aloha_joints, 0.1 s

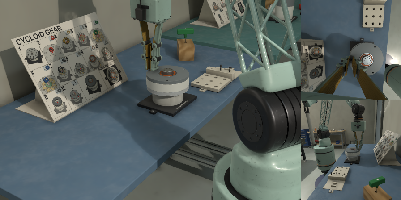R joints 101 25 116 0 40 65, -97 -635 139, 0 0 -100, -23 97 0, 14. Torso joints 31. Base. Camera 691 471 653, -52 -73 -44, -81 58 -2
[1.768, 0.432, 2.018, 0.000, 0.692, 1.139, 0.08, 0.031, 0.000, 0.000, 0.000]

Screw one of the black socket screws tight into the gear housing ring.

[1.768, 0.433, 2.018, 0.000, 0.690, 0.799, 0.08, 0.031, 0.000, 0.000, 0.000]
